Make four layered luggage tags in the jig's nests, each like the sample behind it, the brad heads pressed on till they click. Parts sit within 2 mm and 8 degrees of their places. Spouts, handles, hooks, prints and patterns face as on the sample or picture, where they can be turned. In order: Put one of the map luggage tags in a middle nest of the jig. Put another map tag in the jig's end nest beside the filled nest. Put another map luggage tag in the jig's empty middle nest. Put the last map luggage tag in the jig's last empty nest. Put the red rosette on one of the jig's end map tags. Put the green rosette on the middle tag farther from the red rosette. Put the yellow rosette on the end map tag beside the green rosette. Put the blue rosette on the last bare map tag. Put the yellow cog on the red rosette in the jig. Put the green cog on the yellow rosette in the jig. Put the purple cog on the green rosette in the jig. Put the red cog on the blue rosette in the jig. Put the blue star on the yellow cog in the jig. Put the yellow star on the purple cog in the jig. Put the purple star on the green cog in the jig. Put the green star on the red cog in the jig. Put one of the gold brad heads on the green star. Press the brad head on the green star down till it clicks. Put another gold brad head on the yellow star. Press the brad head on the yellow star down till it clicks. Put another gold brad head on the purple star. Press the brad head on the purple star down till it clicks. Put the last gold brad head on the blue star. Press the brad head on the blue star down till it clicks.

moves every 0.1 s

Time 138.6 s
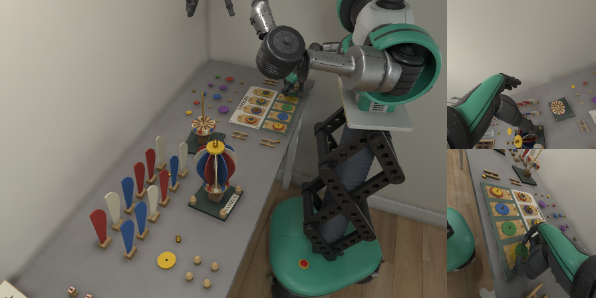C543 R581734595503600496408502461018t517523607i517568608m506545563r490542556l478542551e672657578 L495606516500600500599500488096t515512623i521394624m504394625r487393622l472396602e535600440

hold
hold
R500500500
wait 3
R499501500
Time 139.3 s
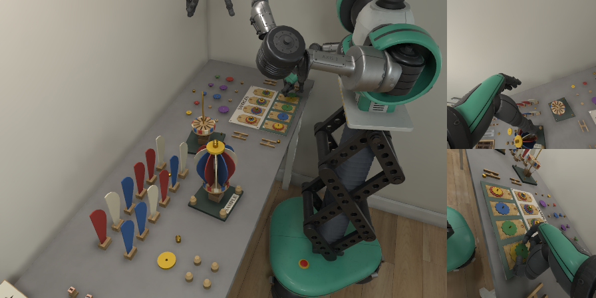C543 R581735595503600496408502461018t517523607i517568608m506545563r490542556l478542551e672657578 L495606516500600500599500488096t515512623i521394624m504394625r487393622l472396602e535600440

hold
R499502501
R500503500
R500505500
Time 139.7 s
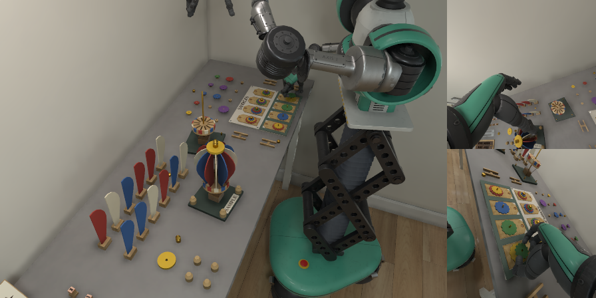C543 R580735595503600496408502461018t517523607i517568608m506545563r490542556l478542551e672657578 L495606516500600500599500488096t515512623i521394624m504394625r487393622l472396602e535600440

R500505500
R500505500
R500505500
R500505500
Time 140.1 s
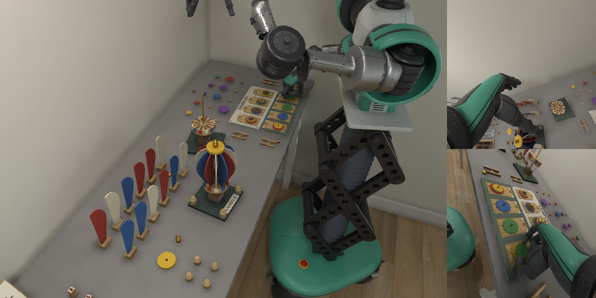C543 R581738595504600496408502461018t517523607i517568608m506545563r490542556l478542551e671658578 L495606516500600500599500488096t515512623i521394624m504394625r487393622l472396602e535600440

R500504500
hold
hold
hold
R500500500t499502499i500497499
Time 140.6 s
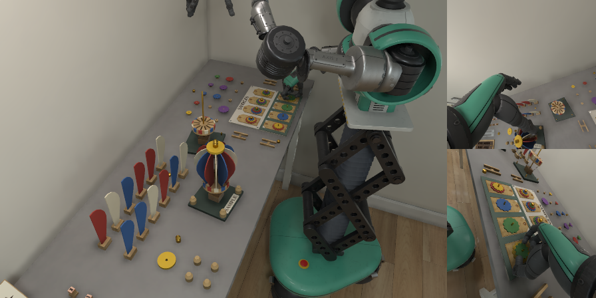C543 R580739595503600496408502461018t517523607i517568608m506545563r490542556l478542551e671659578 L495606516500600500599500488096t515512623i521394624m504394625r487393622l472396602e535600440

R500501500t499500500i500499500
Rt500499500i500501500
Rt500498500i500502500
Rt500497500i500503500
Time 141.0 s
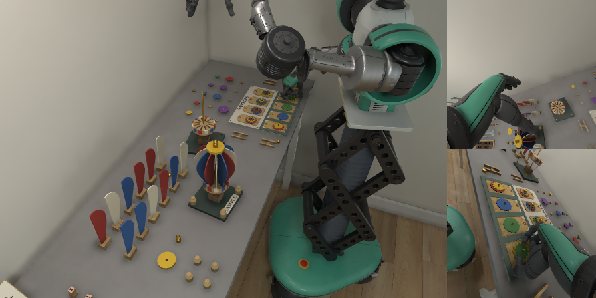C543 R580739595503600496408502461020t516522607i517569608m506545563r490542556l478542551e671659578 L495606516500600500599500488096t515512623i521394624m504394625r487393622l472396602e535600440

Rt500496500i499505500m500499505r500500503l501498502
Rt500498500m500498507r500499504l500499503
Rm500498508r500498507l500498505
Rm500500506l500499503
